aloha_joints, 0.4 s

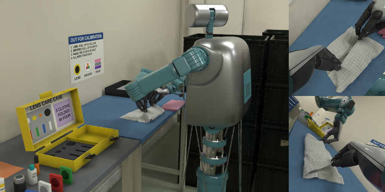R joints 48 60 -82 109 42 7 9, 439 -125 870, 35 47 -81, 42 70 58, 0, tips 15 43 126, 23 50 126, 4 46 125. L joints 65 19 -78 102 47 -87 73, 418 7 873, -37 -5 -93, -92 11 37, 0, tips 13 -46 125, 22 -50 126, 4 -45 124. Torso joints 325. Base. Camera -439 1684 1462, 44 -86 -26, -89 -46 1
[1.126, 0.326, -1.362, 1.773, 0.825, -1.521, 1.278, 0.00, 0.013, -0.046, 0.125, 0.022, -0.050, 0.126, 0.004, -0.045, 0.124, 0.834, 1.047, -1.433, 1.902, 0.739, 0.114, 0.152, 0.00, 0.015, 0.043, 0.126, 0.023, 0.050, 0.126, 0.004, 0.046, 0.125, 0.325, 0.000, 0.000, 0.000]

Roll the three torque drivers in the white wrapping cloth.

[1.145, 0.309, -1.384, 1.709, 0.857, -1.502, 1.261, 0.00, 0.019, -0.074, 0.110, 0.019, -0.029, 0.115, 0.005, -0.037, 0.120, 0.908, 1.017, -1.539, 1.825, 0.702, 0.197, 0.195, 0.00, 0.019, 0.075, 0.110, 0.018, 0.028, 0.115, 0.005, 0.037, 0.119, 0.325, 0.000, 0.000, 0.000]
